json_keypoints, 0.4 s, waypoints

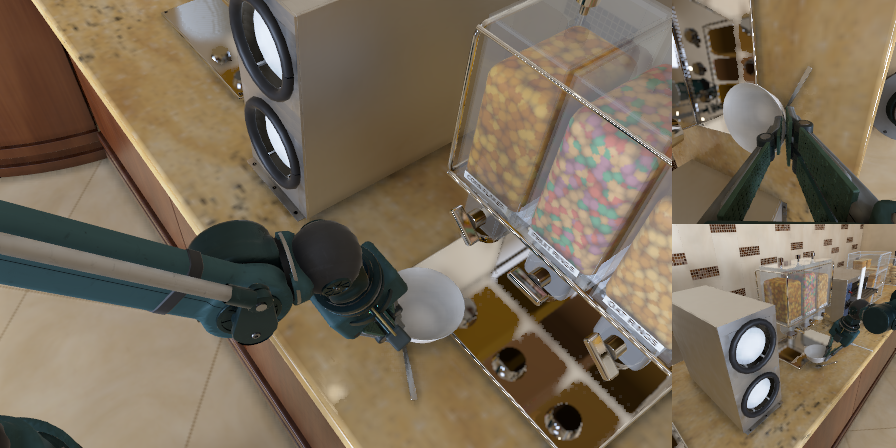R 625 -127 93, 39 1 -92, -92 2 -39, 5. Camera 285 -474 954, 35 51 -79, 82 -57 0
{"arm": {"points": [578.3, -128.2, 203.7, 636.7, -127.1, 98.1, 613.7, -126.7, 88.4]}}

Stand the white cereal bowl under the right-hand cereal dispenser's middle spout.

{"arm": {"points": [665.0, -226.9, 200.8, 725.6, -227.6, 96.8, 707.3, -227.6, 88.1]}}
